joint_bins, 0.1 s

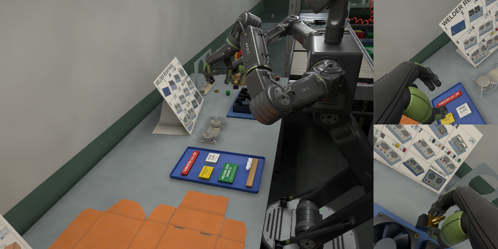R joints 113 63 -114 131 58 -66 76, 443 -215 148, 3 2 -100, 100 2 3, 18, tips 12 29 124, 24 60 125, 6 63 126, -10 43 56, -22 41 51. L joints 94 64 -50 123 84 -106 53, 402 269 329, -1 -1 -100, -100 0 1, 38, tips 14 -20 125, 24 -73 126, 6 -73 125, -10 -40 66, -21 -39 59. Torso joints 422. Base. Camera 138 1246 690, 34 -82 -47, -93 -35 -7

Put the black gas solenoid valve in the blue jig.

128 129 128 129 128 128 128 8 129 128 128 128 128 128 128 128 128 128 128 128 128 128 128 128 128 128 129 128 127 129 101 128 128 128 128 128 128 128 128 128 128 128 128 128 128 128 128 119 120 128
